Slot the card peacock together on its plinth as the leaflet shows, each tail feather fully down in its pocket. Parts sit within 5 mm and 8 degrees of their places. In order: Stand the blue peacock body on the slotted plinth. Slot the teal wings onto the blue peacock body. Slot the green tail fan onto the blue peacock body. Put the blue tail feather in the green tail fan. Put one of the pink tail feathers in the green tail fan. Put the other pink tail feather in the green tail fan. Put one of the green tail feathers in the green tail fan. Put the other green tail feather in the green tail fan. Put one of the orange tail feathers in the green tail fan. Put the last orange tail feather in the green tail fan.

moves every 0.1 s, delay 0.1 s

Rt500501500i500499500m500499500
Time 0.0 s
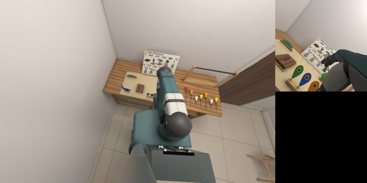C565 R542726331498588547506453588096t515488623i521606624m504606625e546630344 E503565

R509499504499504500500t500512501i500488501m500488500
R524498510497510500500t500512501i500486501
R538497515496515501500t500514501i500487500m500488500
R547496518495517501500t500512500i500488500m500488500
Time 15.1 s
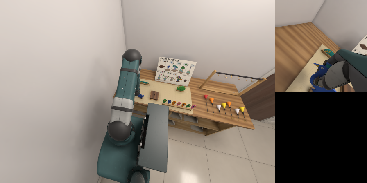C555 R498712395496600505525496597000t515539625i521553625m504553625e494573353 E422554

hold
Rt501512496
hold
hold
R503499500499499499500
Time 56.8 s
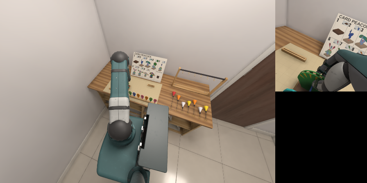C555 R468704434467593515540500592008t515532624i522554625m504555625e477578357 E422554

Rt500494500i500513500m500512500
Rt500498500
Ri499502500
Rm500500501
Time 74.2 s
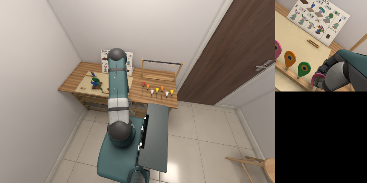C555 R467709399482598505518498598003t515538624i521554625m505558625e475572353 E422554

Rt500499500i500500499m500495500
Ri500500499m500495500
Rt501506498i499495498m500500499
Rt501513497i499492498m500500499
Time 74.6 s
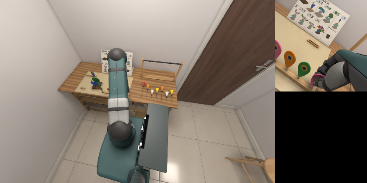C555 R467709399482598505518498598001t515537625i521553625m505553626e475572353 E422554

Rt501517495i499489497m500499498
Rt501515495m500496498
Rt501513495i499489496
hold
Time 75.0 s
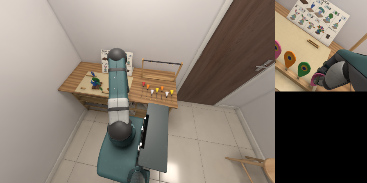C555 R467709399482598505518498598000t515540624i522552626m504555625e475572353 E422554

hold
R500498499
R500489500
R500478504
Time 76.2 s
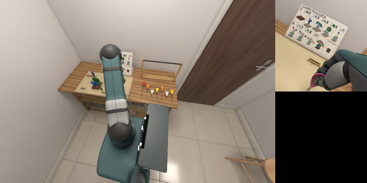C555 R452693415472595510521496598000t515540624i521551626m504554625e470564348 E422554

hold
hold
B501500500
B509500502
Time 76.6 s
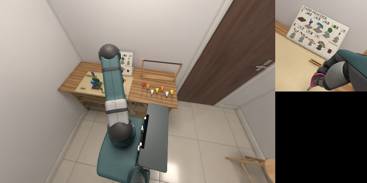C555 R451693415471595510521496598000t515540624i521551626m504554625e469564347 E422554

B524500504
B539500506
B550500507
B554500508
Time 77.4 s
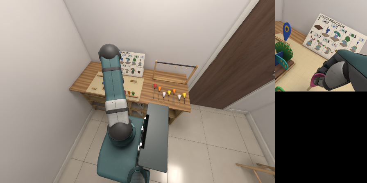C555 R452693415471595510521496598000t515540624i522551626m504554625e472564347 E422554

hold
R501497501 B500500500
R491487509501502504500
R480477518501505507500
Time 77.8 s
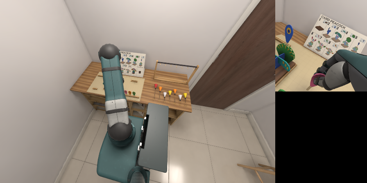C555 R450692416470595511521496598000t515540624i522551625m504555625e468564347 E422554

R476469525501507510500
R474466529501507512500
R469471533501507512500
R466479535501506512500
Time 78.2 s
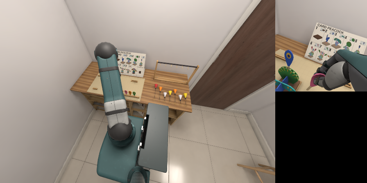C555 R440679427458589516531498595000t515540624i522551625m504555625e466560344 E422554

R468493529501504509500
R474505520500502507500
R484507510
R494504503
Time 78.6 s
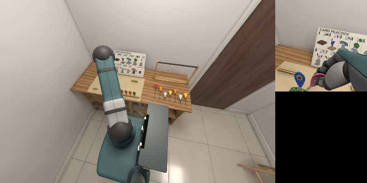C555 R427677438449584518536502593000t515540624i522551625m504555625e462565347 E422554

hold
hold
R502502500499502501500t503514495i498489495m500497499
R504504501497503501500
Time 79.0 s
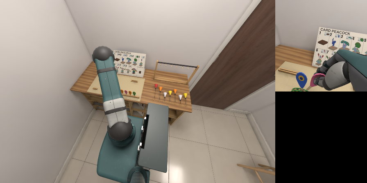C555 R427677439448583519537502593000t515540624i522551625m504555625e461566348 E422554

R503506501497502501500
R499506501
R497507500
R497508500
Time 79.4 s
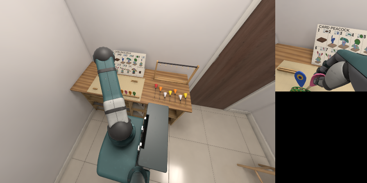C555 R427680439447583518539505592000t515540624i523551625m504555625e461568348 E422554

hold
hold
hold
R500500500
R500501500
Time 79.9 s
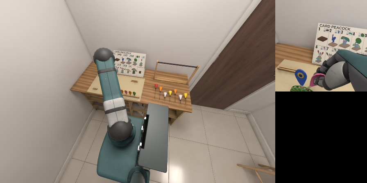C555 R427681439447583517539505592000t515540624i523551625m504555625e461569349 E422554

R499504501500499499500
R497508501499499499500
R497510502
R497510501499500499500
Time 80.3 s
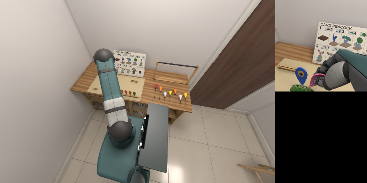C555 R426684440448584516538506592000t515540624i523551625m504555625e460571350 E422554

hold
R499501500500500500500
R500501500
hold
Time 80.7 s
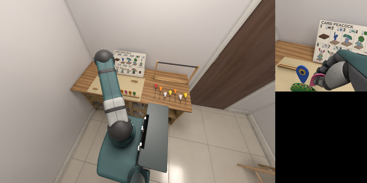C555 R425686440448584516537506593000t515540624i523551625m504555625e460573351 E422554

hold
hold
Rt502507498i498494498m500498499
Rt501500500i500499500m500499500
Rt500498500i500502500m500502500
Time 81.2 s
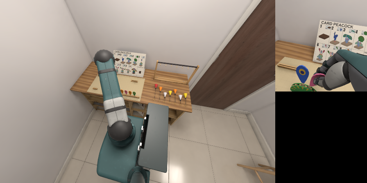C555 R425686440448584516538506592000t515540624i522551625m504555625e460573351 E422554

Rt500496500i501504500m500505500
Rt500490500i501513500m500510500
Rt500486499i500518500m500512500
Rt500490500i499513500m500508500
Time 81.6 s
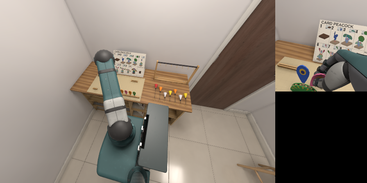C555 R426686440448584515538506592009t515534625i523556626m504560625e460573351 E422554

Rt500496500i498506500
hold
hold
R503492499i500499500
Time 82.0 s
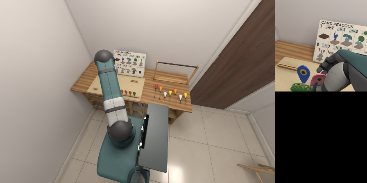C555 R426686440448584516538506592028t515525625i521569626m504568625e460573351 E422554

R510479497500501500500
R516473489501503501500
R520477476503504503500
R518496470505505505500
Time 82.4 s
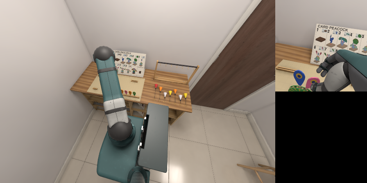C555 R430678437447583518540505591028t515525625i522568626m504568625e462566348 E422554

R514522472506505506500
R510539478506504505500
R508541483505503505500
R505530488503503504500
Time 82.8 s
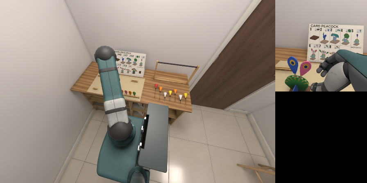C555 R436687426443577529546501589028t515525625i522568626m504568625e463566348 E422554

R503514494502501502500
hold
hold
hold
B497500501
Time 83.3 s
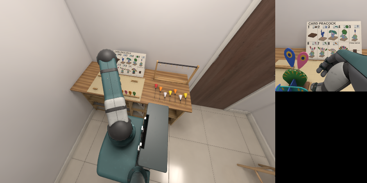C555 R437692424442575532547500588028t515525625i522568626m504568625e463572352 E422554

B489500505
B478500511
R502499499 B466499516
B455499521
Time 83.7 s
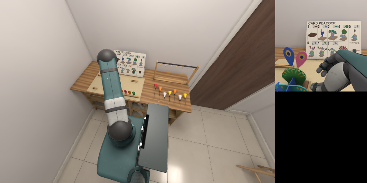C555 R437692424442575532547500588028t515525625i522568626m504568625e464572352 E422554

R500500499 B446499524
B439499527
B435498530
B433498531
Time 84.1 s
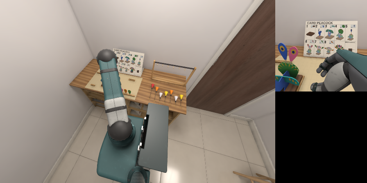C555 R437692424442575532547500588028t515525625i522568626m504568625e463572352 E422554

B433498530
B436498529
B441498527
B447499523
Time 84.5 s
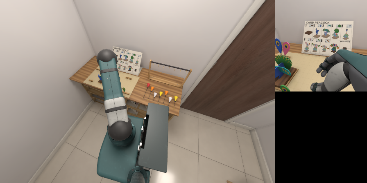C555 R436692424441575532547500588028t515525625i522568626m504568625e462572352 E422554

B456499519
B467499515
B479500510
B491500503
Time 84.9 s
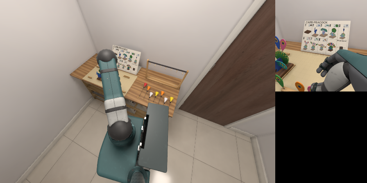C555 R436692424441575532547500588028t515525625i522568626m504568625e462572352 E422554

R499500501
hold
hold
hold
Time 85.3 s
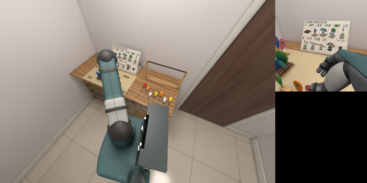C555 R437692424442575531547500588028t515525625i522568626m504568625e463572352 E422554

hold
hold
R498512500501500500500t500506500i500494500m500495500
R496525501502499501500
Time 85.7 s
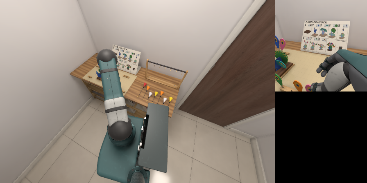C555 R437692424442575532547500588028t515525625i522568626m504568625e463572352 E422554

R491530504t500506500i500494500m500495500
R488529507501498500500t500505500i500494500m500495500
R486525507501498500500t500505500i500494500m500495500
R486522506500498500500t500505500i500494500m500495500
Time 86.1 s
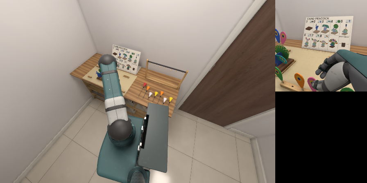C555 R433703426441574532546498589014t515532625i522561626m504562625e460583356 E422554

R491513504t500505500i500494500m500495500
R497504502t500505500i500493500m500495500
R500500500t500506500m500494500
Rt500501499i499497499m500497499
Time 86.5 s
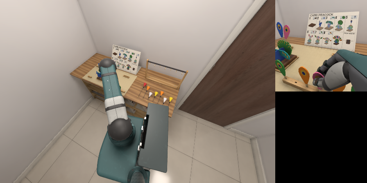C555 R429709427440574531544498590002t515538625i522554626m504556626e458590358 E422554

Rt500506498i499495498m500499499
Rt501511496i499492497m500498498
Rt501515495i499490496m500497498
Rt501514495
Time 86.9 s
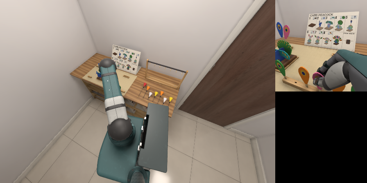C555 R429710428440574531544498590000t515539625i521552626m504554625e458590358 E422554

Rt501514495i499489496
Rm500496499
hold
R500498500
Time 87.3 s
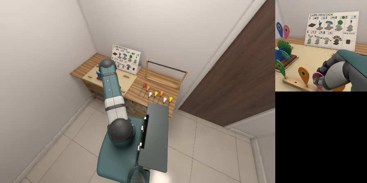C555 R429710428440574531544498590000t515540624i522552626m504554625e458590358 E422554

R500489500
R499478500500499499500
R498467498499497496500
R497460498498494492500
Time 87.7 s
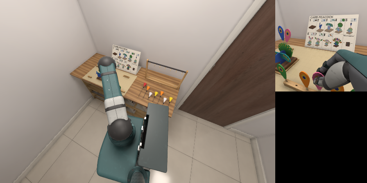C555 R429704427441575530543498590000t515540625i522551626m504554626e458586357 E422554

R496457499497492489500
R495455499496490487500
R494454499496489487500
R494455498496489487500
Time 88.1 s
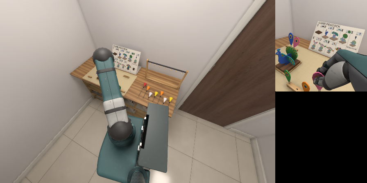C555 R428685427450585520531496595000t515540625i522551626m504554626e460569349 E422554

R495460499496490489500
R496466500497491491500
R497480500498495494500
R498493499499498498500
